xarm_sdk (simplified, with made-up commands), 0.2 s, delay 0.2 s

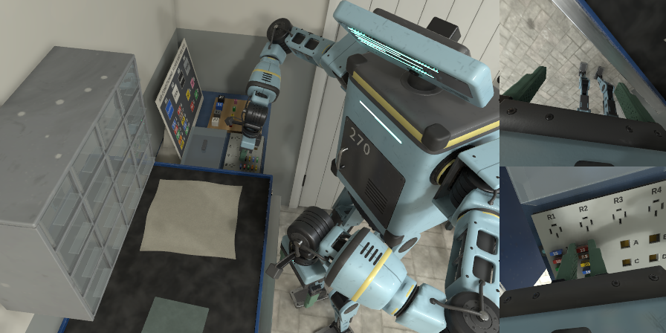R 282 -403 41, 17 -9 -98, -50 -86 0, 18. L 415 208 252, 0 0 -100, 0 -100 0, 110. Base. Camera 727 544 1098, -31 -61 -73, -91 41 5
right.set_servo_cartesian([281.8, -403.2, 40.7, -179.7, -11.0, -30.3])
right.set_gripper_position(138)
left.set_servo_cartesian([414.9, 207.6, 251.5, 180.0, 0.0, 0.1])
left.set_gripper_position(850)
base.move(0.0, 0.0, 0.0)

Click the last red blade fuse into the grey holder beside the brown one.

right.set_servo_cartesian([282.1, -402.4, 29.9, -179.7, -10.9, -30.3])
right.set_gripper_position(0)
left.set_servo_cartesian([415.0, 207.5, 251.3, 180.0, 0.0, 0.1])
base.move(-0.1, 0.0, 0.0)
